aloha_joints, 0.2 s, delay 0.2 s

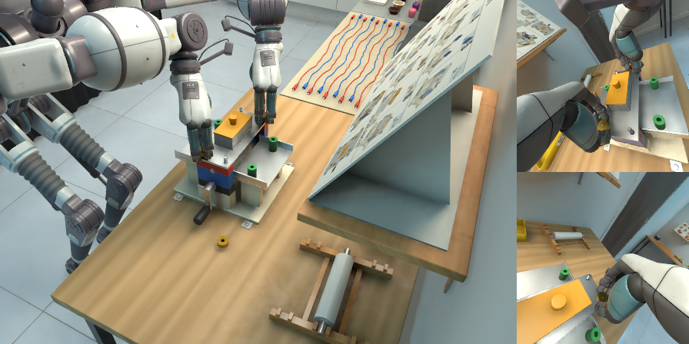R joints 152 32 -106 118 84 -106 136, 667 -94 973, 0 0 -100, 55 -83 0, 18, tips 22 40 152, 33 78 154, 9 79 154. L joints 129 50 -80 109 93 -64 5, 729 95 973, -1 1 -100, -57 82 1, 19, tips 22 -40 152, 34 -79 154, 9 -78 154. Torso joints 285. Base. Camera 1121 -715 1607, -32 65 -68, 89 45 1
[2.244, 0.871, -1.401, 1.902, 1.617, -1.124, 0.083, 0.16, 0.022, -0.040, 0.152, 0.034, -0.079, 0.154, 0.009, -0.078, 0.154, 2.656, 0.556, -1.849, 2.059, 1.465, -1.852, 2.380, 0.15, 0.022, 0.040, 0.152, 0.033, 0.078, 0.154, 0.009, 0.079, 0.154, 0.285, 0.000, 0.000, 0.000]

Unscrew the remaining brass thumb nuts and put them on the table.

[2.249, 0.834, -1.396, 2.037, 1.204, -1.349, 0.912, 0.03, 0.022, -0.055, 0.147, 0.033, -0.073, 0.153, 0.009, -0.071, 0.151, 2.646, 0.755, -1.820, 2.213, 1.218, -1.506, 1.711, 0.00, 0.027, 0.080, 0.134, 0.030, 0.056, 0.146, 0.008, 0.057, 0.144, 0.285, 0.000, 0.000, 0.000]
